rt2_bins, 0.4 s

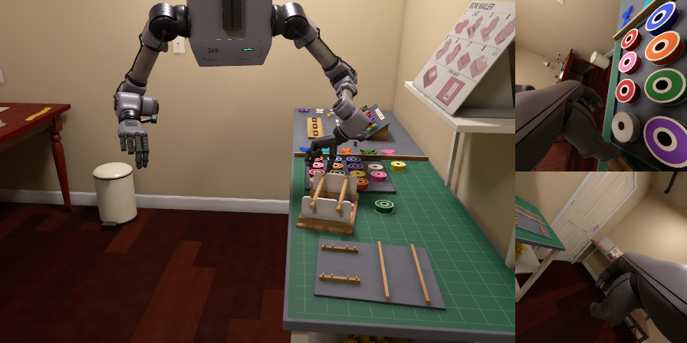R 410 -310 217, 42 0 -91, 88 25 41, 30, tips 15 24 124, 22 69 125, 5 69 126, -11 40 66, -27 38 59. L 187 302 80, 19 -34 -92, 87 50 -1, 73, tips 15 -3 125, 24 -90 126, 5 -91 125, -11 -40 66, -27 -38 59. Base. Camera 1628 -179 670, -91 16 -38, 17 99 0

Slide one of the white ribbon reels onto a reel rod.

0 128 128 128 128 128 128 177 128 128 128 128 128 128 128 128 128 128 128 128 128 128 128 128 128 119 128 128 128 61 128 128 128 128 128 128 128 128 128 128 128 128 128 128 128 128 128 128
